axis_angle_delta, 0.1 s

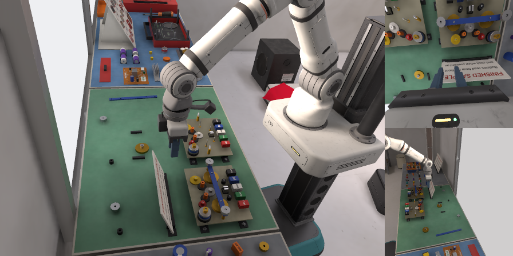R 610 81 140, -1 0 -100, 18 98 0, 27. Base. Camera 852 659 730, -35 -69 -63, -92 37 10

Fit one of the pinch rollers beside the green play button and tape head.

position: 4.5 3.0 0.0; rotation: 0.56 -0.82 0.05 0.3
base: 0.0 0.0 0.0
